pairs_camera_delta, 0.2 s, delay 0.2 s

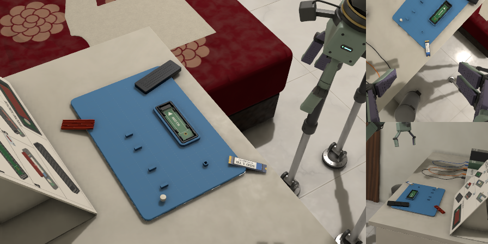R 216 -64 878, -30 61 73, 27 -68 68, 111. Camera 1628, 3 -65 -76

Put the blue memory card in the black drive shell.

position x=-40 y=+47 z=+82 rotation rx=-8.8 ry=-4.6 rz=-2.9 grip=-57
